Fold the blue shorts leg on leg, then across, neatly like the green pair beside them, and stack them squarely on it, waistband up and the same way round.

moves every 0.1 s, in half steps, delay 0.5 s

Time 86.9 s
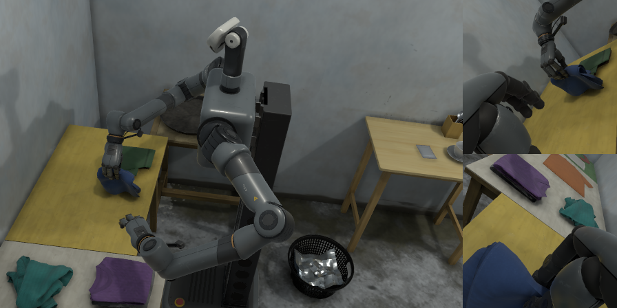C541 R421813571500600500485500401007t516527624i524550625m506551626r487549622e483763659 L457792482478590536547543423081t517502623i528405625m506405625r483405621e553722445

R500462500e502460501 L500464500e500462500
R500470500e503462499 L500472500e498466499
R500484500e503476499 L500484500e498480499
hold
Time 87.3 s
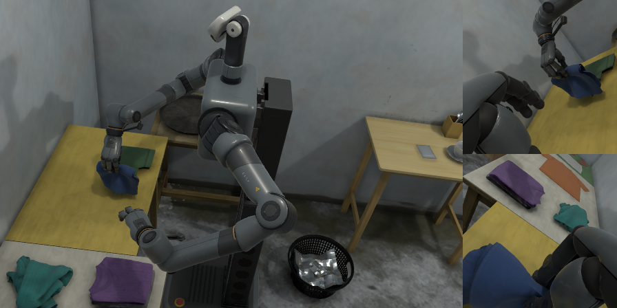C541 R421805571500600500485500401007t516527624i524550625m506551626r487549622e483754659 L457784482478590537547543423081t517502623i528405625m506405625r483405621e553713445

hold
hold
hold
hold
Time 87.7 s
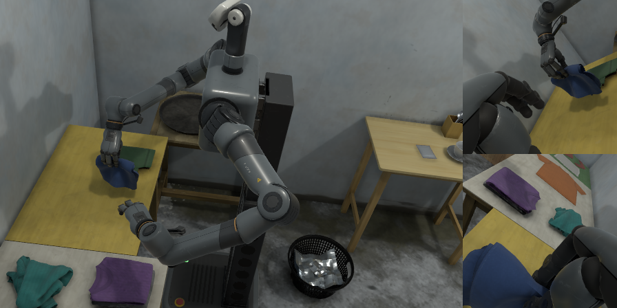C541 R421797571500600500485500401007t516527624i524550625m506551626r487549622e483745659 L457776482478590537548543423081t517502623i528405625m506405625r483405621e553705445

hold
hold
hold
hold
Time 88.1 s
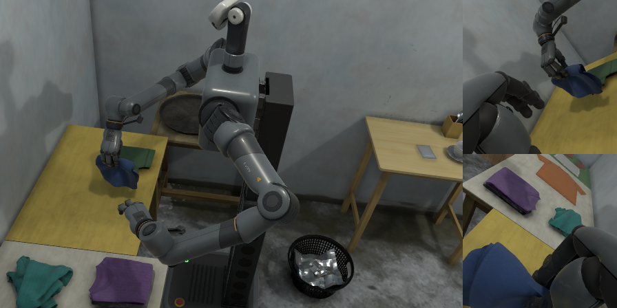C541 R421797571500600500485500401007t516527624i524550625m506551626r487549622e483745659 L456776482478590537548543423081t517502623i528405625m506405625r483405621e553704445

hold
hold
hold
hold
